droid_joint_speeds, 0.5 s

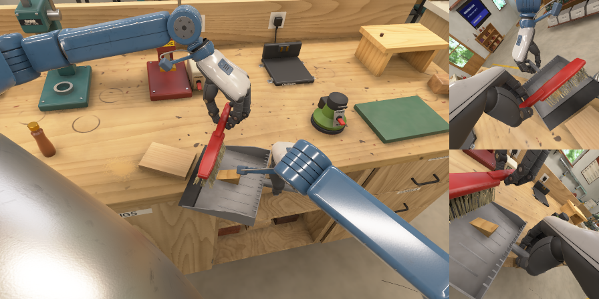R joints 52 44 -74 126 28 -77 56, 614 -86 52, 5 -5 -100, 93 37 2, 16, tips 22 47 176, 31 85 178, 5 83 177, -18 82 172, -32 66 145. L joints 58 46 -59 108 87 -69 -29, 662 127 144, 2 1 -100, -17 99 1, 15, tips 23 -46 176, 29 -84 178, 5 -81 177, -17 -78 172, -34 -69 149. Torso joints 461. Camera 127 -165 706, 59 31 -75, 53 -85 6

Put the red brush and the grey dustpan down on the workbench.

[0.00, 0.00, 0.00, 0.00, 0.00, 0.00, 0.00, 1.00, 0.000, 0.000, 0.000, 0.000, 0.000, 0.000, 0.000, 0.000, 0.000, 0.000, 0.000, 0.000, 0.000, 0.000, 0.000, -0.17, 0.48, 0.10, 0.15, 0.11, 0.18, -0.04, 1.00, 0.000, 0.000, 0.000, 0.000, 0.000, 0.000, 0.000, 0.000, 0.000, 0.000, 0.000, 0.000, 0.000, 0.000, 0.000, 0.001]
